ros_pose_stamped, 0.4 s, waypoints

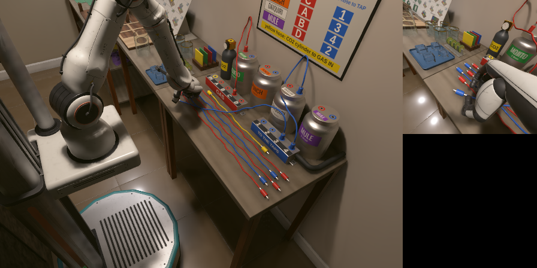R 521 259 32, -15 30 -94, 91 42 0, 13, tips 24 42 155, 25 91 157, 9 62 105, -14 57 94, -30 56 85. Base. Camera 69 -696 866, 36 59 -72, 87 -50 2
pose: {position: {x: 0.5213, y: 0.2586, z: 0.0316}, orientation: {x: -0.529, y: -0.831, z: -0.090, w: 0.145}}
gripper: {position: 0.0135}
thumb: {thumb_x: 0.0238, thumb_y: 0.0420, thumb_z: 0.1546}
index: {index_x: 0.0246, index_y: 0.0914, index_z: 0.1569}
middle: {middle_x: 0.0090, middle_y: 0.0621, middle_z: 0.1050}
ring: {ring_x: -0.0137, ring_y: 0.0573, ring_z: 0.0937}
little: {little_x: -0.0303, little_y: 0.0558, little_z: 0.0847}
base: {forward: 0.0000, left: 0.0000, turn_left: 0.000}

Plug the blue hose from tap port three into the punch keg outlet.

pose: {position: {x: 0.5115, y: 0.2772, z: 0.0118}, orientation: {x: -0.518, y: -0.837, z: -0.090, w: 0.150}}
gripper: {position: 0.0131}
thumb: {thumb_x: 0.0239, thumb_y: 0.0421, thumb_z: 0.1546}
index: {index_x: 0.0245, index_y: 0.0910, index_z: 0.1566}
middle: {middle_x: 0.0089, middle_y: 0.0622, middle_z: 0.1044}
ring: {ring_x: -0.0138, ring_y: 0.0576, ring_z: 0.0934}
little: {little_x: -0.0301, little_y: 0.0558, little_z: 0.0848}
